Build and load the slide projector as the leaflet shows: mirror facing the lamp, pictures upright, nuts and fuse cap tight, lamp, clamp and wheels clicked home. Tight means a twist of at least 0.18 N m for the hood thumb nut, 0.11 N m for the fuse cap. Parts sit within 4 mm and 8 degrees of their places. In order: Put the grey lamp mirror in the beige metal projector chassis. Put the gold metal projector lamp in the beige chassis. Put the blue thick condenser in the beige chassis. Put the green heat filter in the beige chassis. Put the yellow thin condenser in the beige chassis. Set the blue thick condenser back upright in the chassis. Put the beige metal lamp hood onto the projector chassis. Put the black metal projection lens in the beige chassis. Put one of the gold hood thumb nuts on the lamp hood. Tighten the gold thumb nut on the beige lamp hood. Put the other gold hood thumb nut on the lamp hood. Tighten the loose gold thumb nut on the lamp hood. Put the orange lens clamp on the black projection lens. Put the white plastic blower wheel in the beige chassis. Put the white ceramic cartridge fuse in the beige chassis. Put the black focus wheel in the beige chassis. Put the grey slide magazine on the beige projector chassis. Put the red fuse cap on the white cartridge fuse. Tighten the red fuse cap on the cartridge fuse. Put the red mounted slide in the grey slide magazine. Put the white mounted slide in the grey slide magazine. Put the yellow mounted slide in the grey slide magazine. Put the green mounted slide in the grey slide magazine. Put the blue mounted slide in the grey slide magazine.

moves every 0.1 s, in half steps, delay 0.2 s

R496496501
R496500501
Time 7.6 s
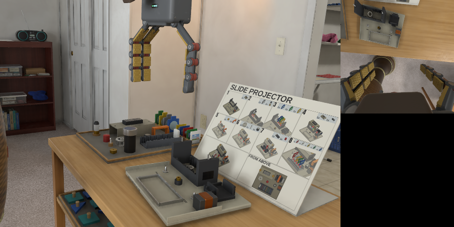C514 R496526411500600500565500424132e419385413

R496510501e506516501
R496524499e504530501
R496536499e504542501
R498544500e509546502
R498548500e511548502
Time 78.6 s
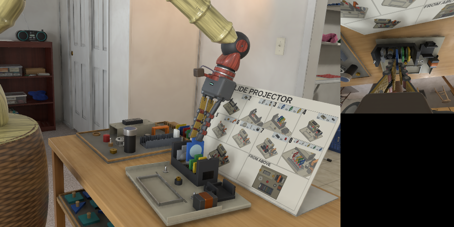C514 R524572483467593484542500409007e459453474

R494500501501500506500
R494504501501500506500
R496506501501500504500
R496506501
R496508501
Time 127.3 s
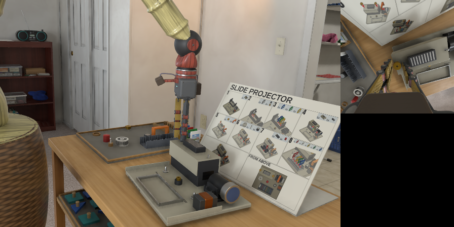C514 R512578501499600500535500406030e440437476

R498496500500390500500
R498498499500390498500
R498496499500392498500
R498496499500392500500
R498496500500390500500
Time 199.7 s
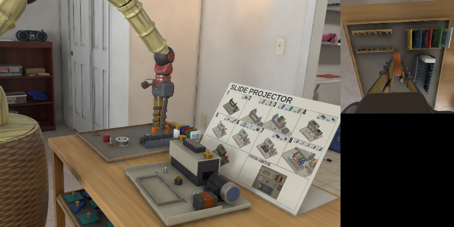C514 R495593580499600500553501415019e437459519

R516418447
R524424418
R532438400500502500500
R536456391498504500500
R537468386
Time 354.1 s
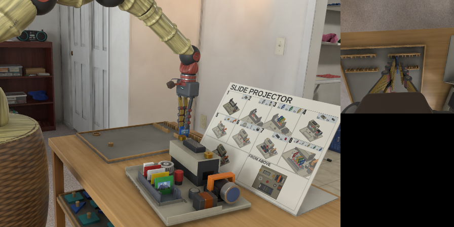C514 R520592576499600500553500415012e450470517

hold
hold
hold
hold
hold
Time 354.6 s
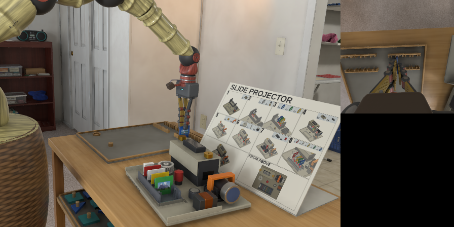C514 R519592576499600500553500415002e450470517

hold
R500492498
R499470496
R495448489
R479438456500502500500
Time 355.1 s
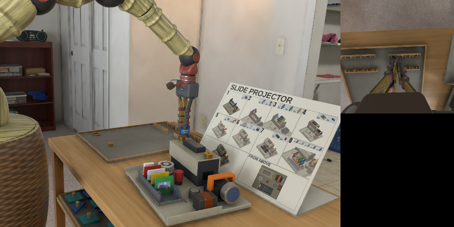C514 R519591576499600500553500416002e449469517

R459448421
R449462399500502500500
R445480390
R445490390499504502500
R445492392
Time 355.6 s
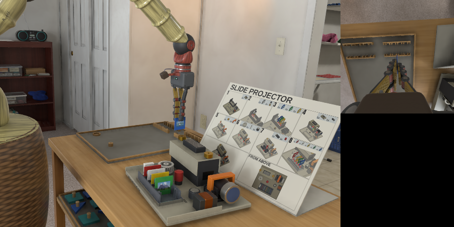C514 R510579559500600501552500415002e440449503

R449490391499504502500
R452490386
R458488383498504500500
R463488381498504500500
R474490381497504503500
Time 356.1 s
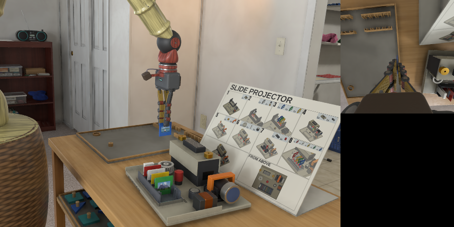C514 R498578532500600501550501413002e432437490

R483490379497504503500
R491490377498504500500
R499490377498504500500
R508490377498504500500
R514490377496504501500
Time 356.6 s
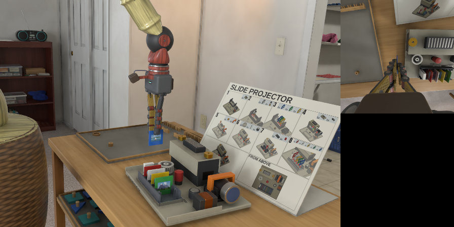C514 R491575500499600501547501412002e425429473

R521490380
R525490381498504500500
R527490380
R527492380498502499500
R525502387496502499500
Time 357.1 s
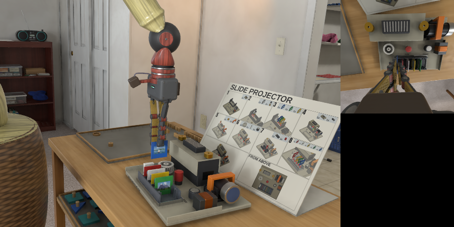C514 R496573467499600502544502410002e426427459

R520516401
R514532437498502499500
R506540474498502499500
R501528494
hold
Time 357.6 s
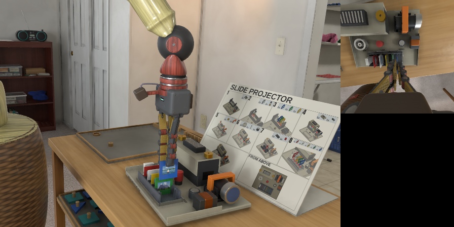C514 R502578440499600501542502409002e433432447

hold
hold
hold
hold
R499496502
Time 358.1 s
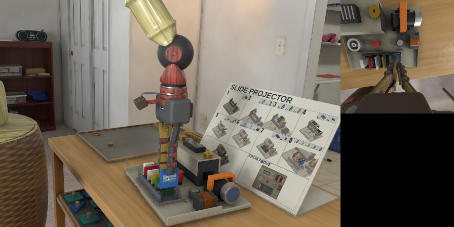C514 R502581440499600500542500409002e434433447

R497496503
hold
R496496501
hold
hold
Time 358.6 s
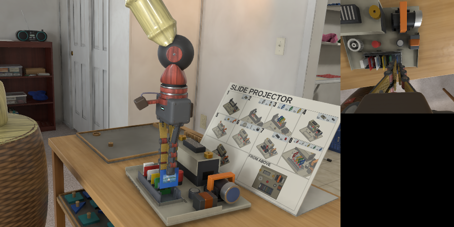C514 R502580440499600500542500409002e434433448

R496498501
R494500501
R494504501
R496506501
R498508500
R498508499
R498508499
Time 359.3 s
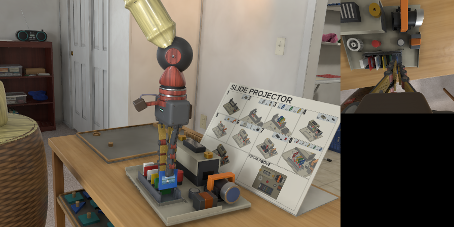C514 R501582440499600500542501409002e435434448

R496506501
R496506501
R496508501
R498508500
R498508500
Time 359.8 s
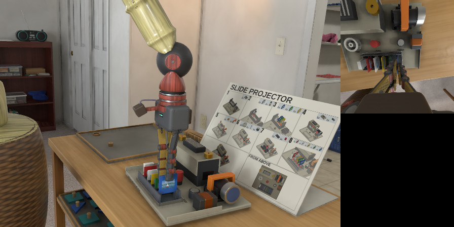C514 R501585440499600500542500409002e436435447

R498508500
R496508499
R496508499
R496508501
R498506500
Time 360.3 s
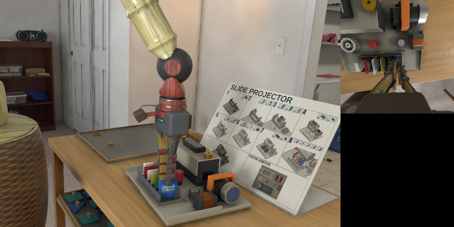C514 R501588440499600500542501409002e438437447

R498496500
hold
hold
hold
hold
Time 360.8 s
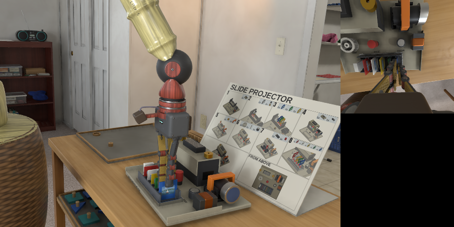C514 R502589440499600500542501409002e438437447

hold
R496496501500498500510
R498496500500498500506
hold
hold
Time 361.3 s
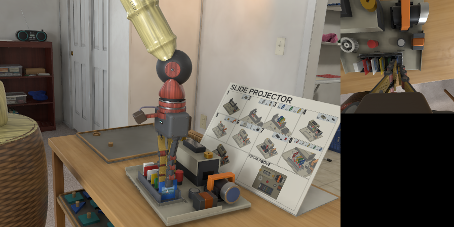C514 R501589440499600500542501409002e438437447

hold
hold
R496486501
R496462501
R499438504500500500540
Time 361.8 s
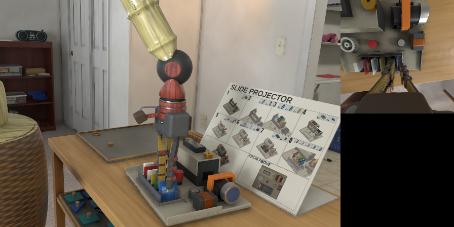C514 R502589440499600500542501409012e438436447

R503422512498500500540
R513414528498500500540
R521412546500502500540
R527424553500500500540
R524450548500500502540
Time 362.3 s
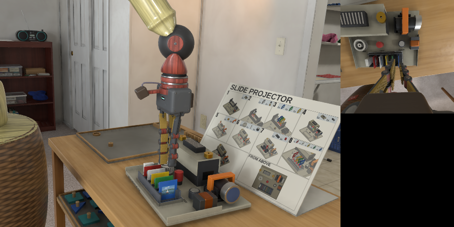C514 R503570444500600499542500409012e428427451

R514476532500500502540
R505490513500500500540
R499494502502500500534
hold
hold
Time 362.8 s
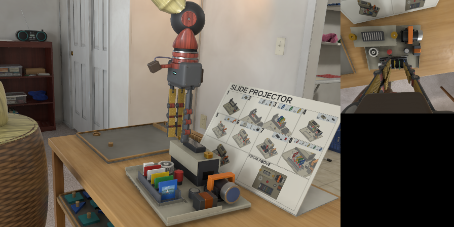C514 R508561453499600499542499409044e427426454

hold
hold
R498498500
hold
hold
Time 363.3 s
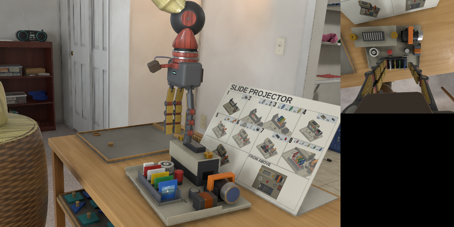C514 R508561453499600500542500409070e427426454

hold
hold
hold
hold
hold
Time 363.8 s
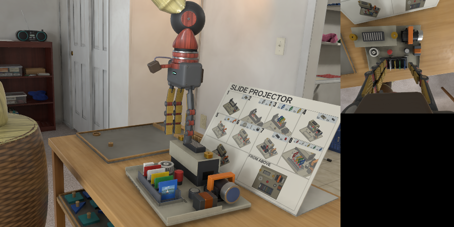C514 R508561453499600500542500409070e427426454

hold
hold
hold
hold
hold
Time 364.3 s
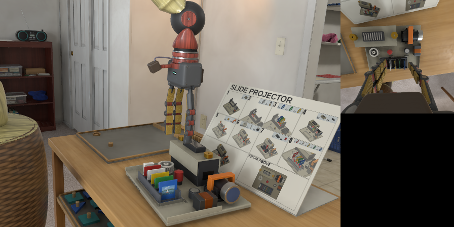C514 R508561453499600500542500409070e427426454

done
